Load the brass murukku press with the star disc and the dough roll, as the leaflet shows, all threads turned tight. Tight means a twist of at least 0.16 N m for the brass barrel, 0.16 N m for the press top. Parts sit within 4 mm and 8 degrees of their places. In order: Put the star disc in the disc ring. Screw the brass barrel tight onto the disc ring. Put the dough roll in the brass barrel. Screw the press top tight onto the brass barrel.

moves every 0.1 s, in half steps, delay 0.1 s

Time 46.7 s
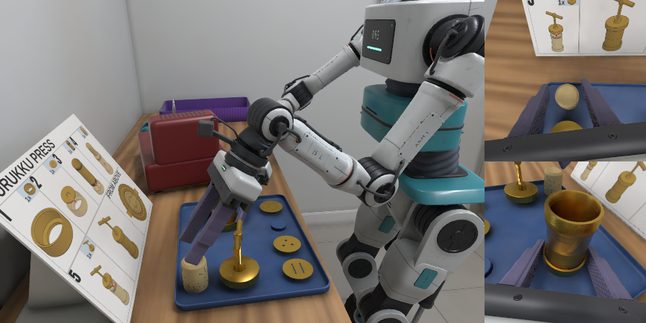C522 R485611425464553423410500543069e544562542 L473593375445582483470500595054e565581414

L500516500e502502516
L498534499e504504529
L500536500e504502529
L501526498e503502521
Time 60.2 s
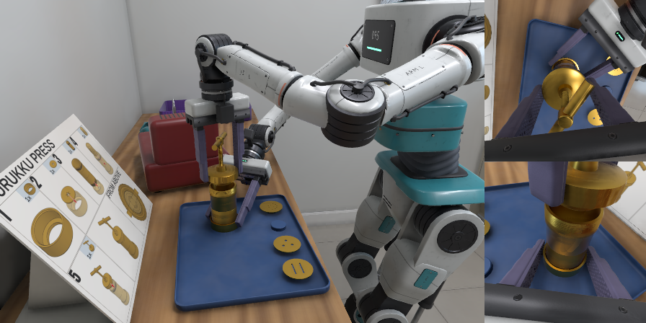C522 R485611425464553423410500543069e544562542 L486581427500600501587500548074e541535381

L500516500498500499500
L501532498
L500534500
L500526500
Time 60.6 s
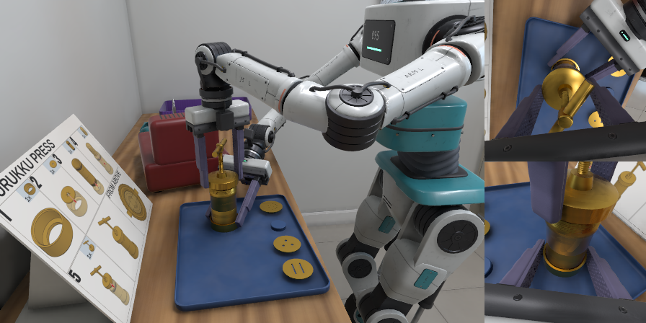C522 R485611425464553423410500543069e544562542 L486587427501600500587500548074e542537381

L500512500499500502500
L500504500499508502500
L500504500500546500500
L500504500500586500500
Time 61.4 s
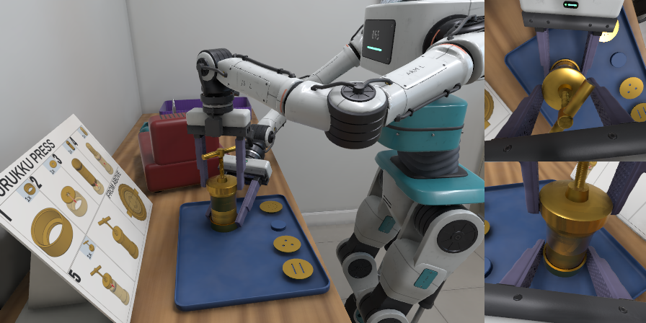C522 R485611425464553423410500543069e544562542 L486588427500600500590500457074e542535380

L500504500500608500500e499486494
L500504500500608500500
L500504500500608500500
L500504500500608500500
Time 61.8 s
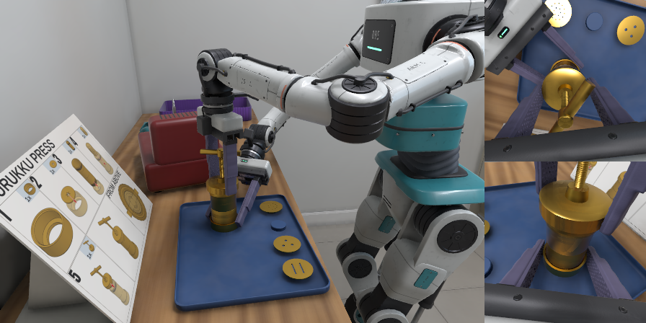C522 R485611425464553423410500543069e545562542 L486588427500600500530500405074e542533379

L500504500500608500500
L500504500500608500500
L500504500500608500500e501490496
L500504500501606498500
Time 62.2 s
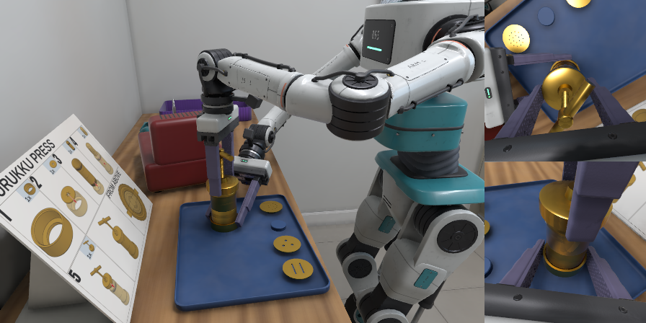C522 R485611425463553423410500543069e545562542 L486588427500600500451500413074e542531378

L500504500501606498500
L500504500500608500500
L500504500500608500500e498490499
L500504500501608498500
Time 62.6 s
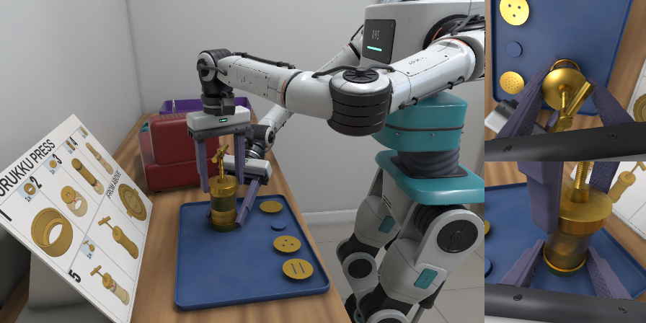C522 R485611425464553423410500543069e545562542 L486588427500600500403500476074e542529377

L500504500500608500500
L500504500500608500500
L500504500498608499500
L500504500498606499500e496488502
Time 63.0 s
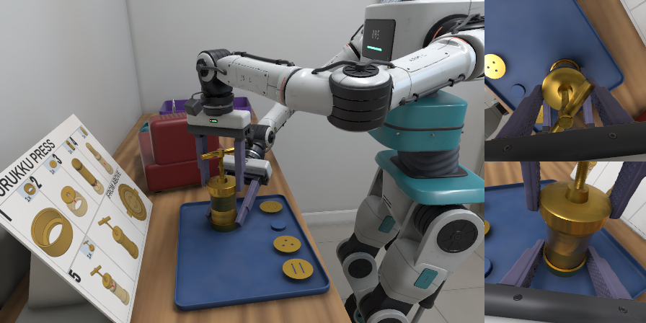C522 R485611425464553423410500543069e545562542 L486589427500600500416500554074e541528377

L500504500500606500500
L500504500498608499500
L500504500498608499500
L500504500498608499500
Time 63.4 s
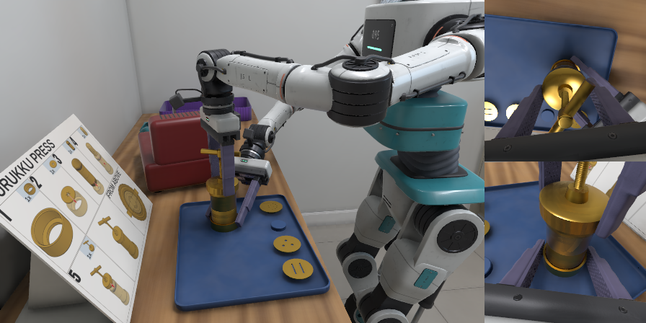C522 R485611425464553423410500543069e545562542 L486589427500600500482500598074e541526377

L500504500498608499500
L500504500498600499500e500492500
L500504500498562499500
hold
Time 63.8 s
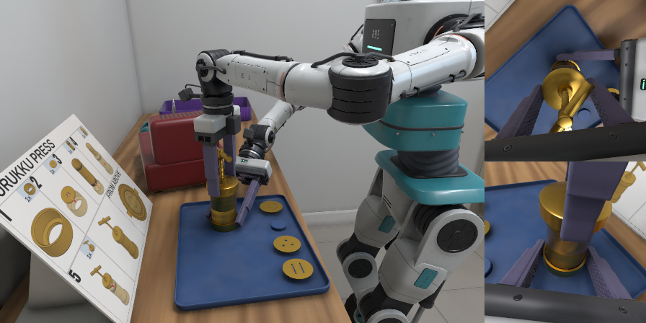C522 R485611425464553423410500543069e545562542 L486589427500600500547500588074e541525377

L500504500500504500500
R496502499502502501500 L498500499499500502500
hold
hold
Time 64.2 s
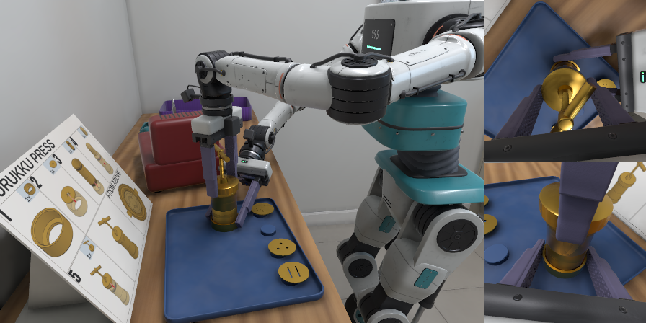C522 R485611425463552423410500543069e545562542 L486589427501600501549499587074e541525377

hold
hold
L500496500500498500527
hold
hold
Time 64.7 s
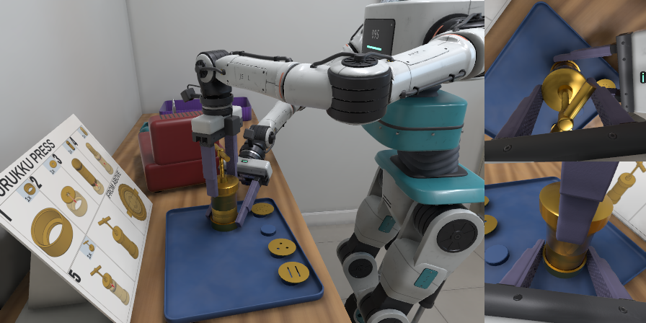C522 R485610425463552423410500543069e545562542 L486589427501600501548499588074e541525377

hold
L502498501
hold
L500502500498498499500
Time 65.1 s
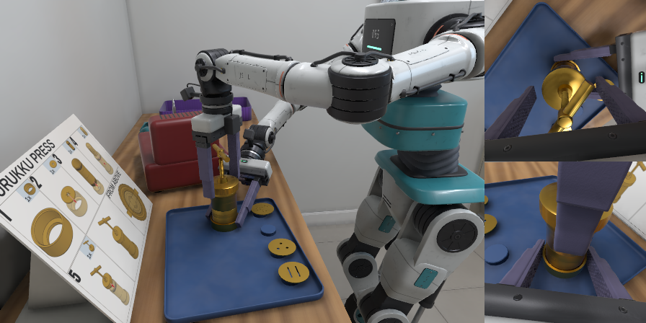C522 R485611425463552423410500543069e545562542 L486588428501600501548499588101e541525377

L501502498498464499500
L500500500499420502500
L502500501499398502500
L503498499498394499500
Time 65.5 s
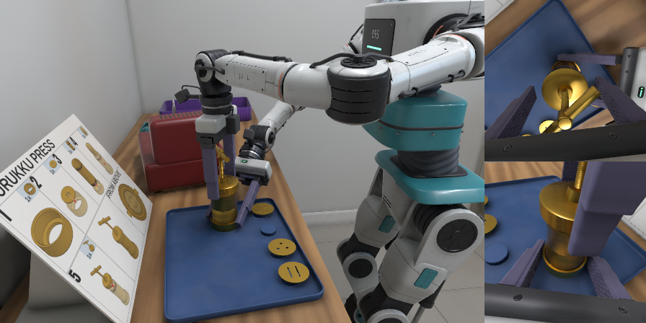C522 R485611425463552423410500543069e545562542 L486589428501600500501500600101e541526377

L503498499499394497500e499500502
L500500500500392500500
L500500500497392501500
L502500501498394499500
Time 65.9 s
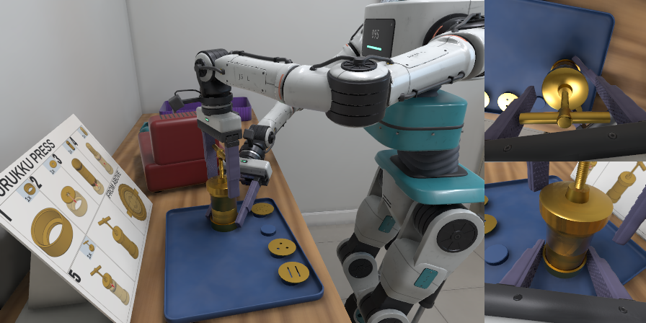C522 R485611425463552423410500543069e545562542 L486589427501600501435500576101e541527378

L501498503500394500500
L502498501498392499500e499500502
L502498501498392499500
L500498500498394499500
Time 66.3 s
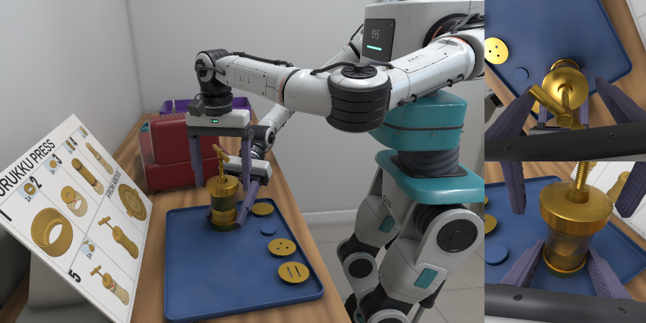C522 R485611425463552423410500543069e545562542 L486588428501600501400501505101e541528378

L503500499498394499500
L500500500500392500500
L500498500500392500500
L502500501498394499500e499500502
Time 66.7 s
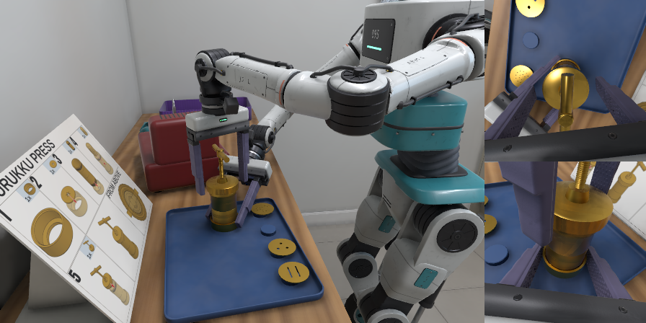C522 R485611425463552423410500543069e545562542 L486588427501600501428502431101e542531378

L502498501498394499500
L500498500498392499500
L500500500498392499500
L502500501498394499500
